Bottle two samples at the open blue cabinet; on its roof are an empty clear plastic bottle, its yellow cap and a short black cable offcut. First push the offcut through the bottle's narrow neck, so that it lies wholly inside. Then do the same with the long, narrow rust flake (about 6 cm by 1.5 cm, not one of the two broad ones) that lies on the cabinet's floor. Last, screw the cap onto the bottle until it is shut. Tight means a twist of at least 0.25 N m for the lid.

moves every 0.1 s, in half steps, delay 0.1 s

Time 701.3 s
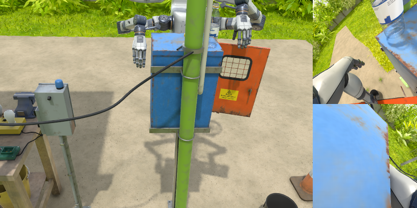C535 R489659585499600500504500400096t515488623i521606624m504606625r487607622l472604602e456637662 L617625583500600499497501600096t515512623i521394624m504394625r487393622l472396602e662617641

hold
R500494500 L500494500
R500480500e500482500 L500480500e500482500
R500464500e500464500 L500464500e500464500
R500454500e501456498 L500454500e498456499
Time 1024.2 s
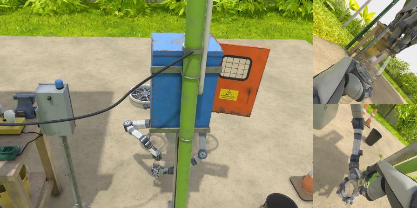C535 R517903628500600501596500472018t515529624i524562625m506563625r490540560l480539554e455865685 L510930629415499553552514584026t515485623i521437625m504450624r487445620l472411609e617904644

Lt500497500i500502500m500502500
Lt500501500i500499500m500499500r500499500l500499500
Rt500514496r499501498l500501499 Lt500502500i500497500m500497500r500496500l500497499
Lt500503500i500496500m500495500r500495500l500496499
Lt500514500i500481500m499470499r500473501l499489495
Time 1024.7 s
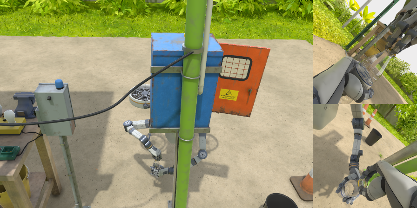C535 R517902628500600501596500472018t515529624i524562625m506563625r490541557l479540552e455865685 L510930629415499553552514584035t515489623i521433625m504446625r488442620l472409609e617904644

Lt500526499i500466499m500453498r499464502l500490496
Rr500501499l500501499 Li500462498m500460501r499466501
Lt500512498i500480499m501477500r501480500l500493496
Lt500501500i500496500m501490500r501487499l500495497
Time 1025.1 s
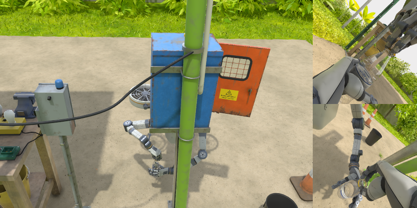C535 R517902628500600500596500472018t515529624i524562625m506563625r490542556l478541551e455865685 L510930629415499553552515584096t515514622i521393624m503401626r487404622l472399604e617904644

Rt502515496i499491497r500501499l500501500 Lt500496501i500503501r501492499
Li500499500l501499500
Rt502516495m500491497 Lt500497501
Rt502517495 Ll500501501
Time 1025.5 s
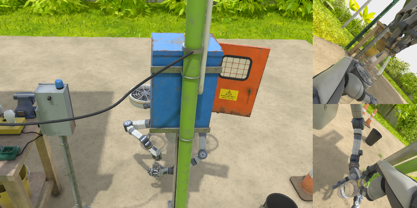C535 R517902628500600500596500472018t515529624i524561625m506563625r490543556l478542551e455865685 L510930629415499553552514584096t515510624i521397625m504397625r488397621l472397603e617904644

Ll500502501
Ri498491497
Rt502518494
R497500500i498490497m500491496
R484500510t502519494
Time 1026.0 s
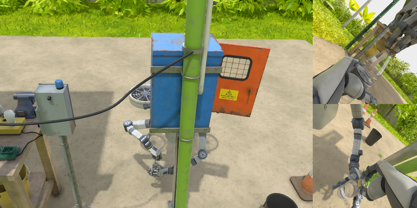C535 R517902628500600500596500472018t515529624i524561625m506563625r490543556l478542551e455865686 L510930629415499553552514584096t515510624i521397625m504397625r488397621l472398603e617904644

R468500521m500490496
R451500530t502519494
R438502538499502502500t502520494i498489496
R426504539498506503500e535540568
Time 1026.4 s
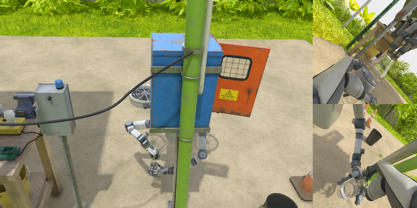C535 R507902634501600499596499472018t515529624i524561625m506563625r490543556l478542551e461875697 L510930629415499553552514584096t515510624i521397625m504397625r488397621l472398603e617904644

R420506534499512504500
R419508523496522505500
R420512511492530507500
R425512505491532508500
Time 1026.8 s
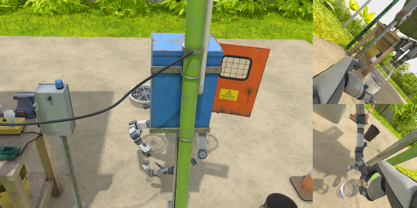C535 R492904639499600496592499460018t514529624i524561625m506563625r490543556l478542551e469882709 L510930629415499553552515584096t515510624i521397625m504397625r488397621l472398603e617904644

R428512502491532508500
R432512500492532507500
R434512499491532505500t503521494
R435512502489532507500
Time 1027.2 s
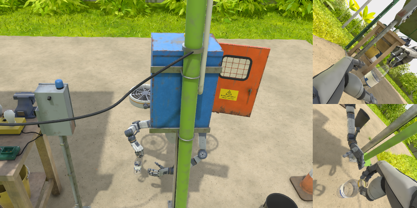C535 R477906638493599490579500439018t514529624i524561625m506563625r490543556l478542551e475886714 L510930629415499553552514584096t515510624i521397625m504397625r488397621l472398603e617904644

R439514506489532507500
R441514510491532505500e526510523
R443514514491532505500
R446516517492532507500
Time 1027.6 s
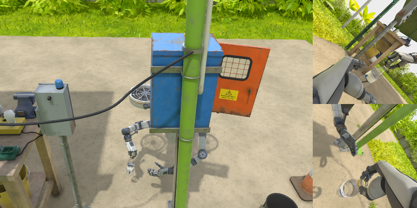C535 R463909640486598485562497422018t514529624i524561625m506563625r490543556l478542551e480889719 L510930629415499553552514584096t515510624i521397625m504397625r488397621l472398603e617904644

R450518519491532508500
R453518521489532507500
R453518524491532505500t504521493
R456518527491532505500
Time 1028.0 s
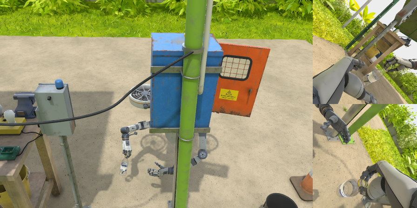C535 R452913643477596482542493409018t514529624i524561625m506563625r490543556l478542551e488893722 L510930629415499553552515584096t515510624i521397625m504397625r488397621l472398603e617904644

R458520528489532507500
R460520532489532507500
R460522535491532505500t502518494i498491497m500491496
R463522534491532505500t502514495i498492497m500493497
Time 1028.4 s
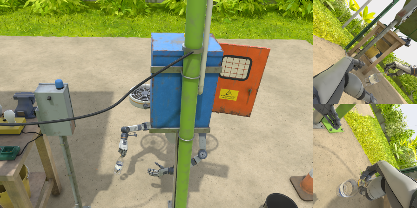C535 R442918650469593481519487403018t516529624i524561625m506563625r490543556l478542551e498897723 L510930629415499553552515584096t515510624i521397625m504397625r488397621l472398603e617904644

R464522536491532505500
R465522539492532507500t502515496
R466524540492532507500
R466524540491532505500
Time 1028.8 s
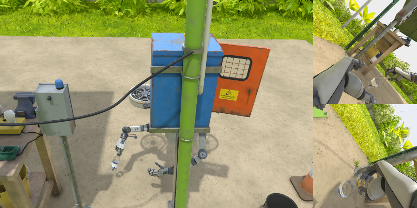C535 R433923659460590484493479402018t516528624i524561625m506562625r490543556l478542551e506901723 L510930629415499553552514584096t515510624i521397625m504397625r488397621l472398603e617904644

R468522538489532507500
R469522539489532507500
R468524541491532505500
R466524540491532505500
